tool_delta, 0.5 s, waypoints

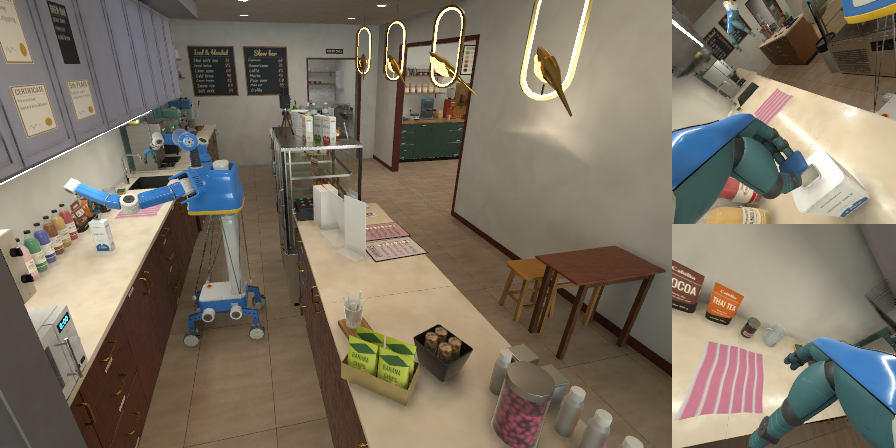R -1426 698 2685, 0 100 0, -93 0 37, 96, tips 15 -12 123, 21 106 124, 4 106 125. L -1489 830 2030, 0 100 0, 7 0 -100, 24, tips 15 -26 124, 23 -64 126, 4 -65 125. Base. Camera 1099, 0 41 91, 100 0 0

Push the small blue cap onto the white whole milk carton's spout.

R500500500 L498502536500500498485t506465486i497524490m500512496 B500500500
